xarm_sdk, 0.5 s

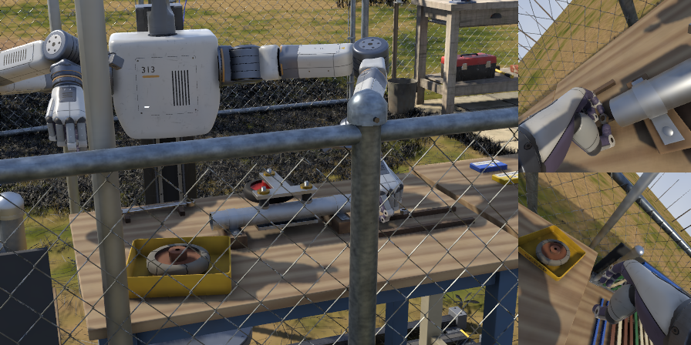R 609 -205 223, 0 0 -100, 100 0 0, 45, tips 15 17 124, 24 76 126, 6 77 125, -10 40 66, -21 39 59. L 569 442 4, 0 0 -100, -96 -27 0, 12, tips 17 -28 106, 18 -66 108, 6 -43 75, -10 -40 66, -22 -39 59. Base. Camera 2090 -86 651, -94 16 -31, 17 98 -2
right.set_servo_cartesian([608.9, -205.1, 223.2, 179.9, 0.0, 89.8])
right.set_gripper_position(395)
right.move_thumb(14.7, 16.8, 124.1)
right.move_index(23.7, 76.2, 125.6)
right.move_middle(6.2, 76.7, 124.9)
right.move_ring(-9.8, 40.0, 65.9)
right.move_little(-21.3, 38.8, 59.3)
left.set_servo_cartesian([568.7, 441.8, 4.2, 179.8, -0.1, -74.6])
left.set_gripper_position(105)
left.move_thumb(17.3, -27.9, 106.0)
left.move_index(17.8, -66.4, 108.0)
left.move_middle(6.2, -43.1, 74.6)
left.move_ring(-10.2, -40.0, 66.3)
left.move_little(-21.8, -38.7, 59.3)
base.move(0.0, 0.0, 0.0)

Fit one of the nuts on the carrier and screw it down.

right.set_servo_cartesian([608.9, -205.1, 223.1, 179.9, 0.0, 89.8])
right.set_gripper_position(394)
right.move_thumb(14.8, 16.9, 124.2)
right.move_middle(6.3, 76.6, 124.9)
right.move_ring(-9.8, 40.1, 65.2)
right.move_little(-21.0, 38.9, 58.5)
left.set_servo_cartesian([568.9, 441.8, 5.0, 179.9, -0.1, -74.6])
left.set_gripper_position(39)
left.move_thumb(17.3, -32.9, 107.0)
left.move_index(17.8, -61.4, 108.0)
left.move_middle(6.2, -43.1, 74.7)
left.move_ring(-10.2, -40.1, 66.6)
left.move_little(-21.6, -38.7, 59.2)
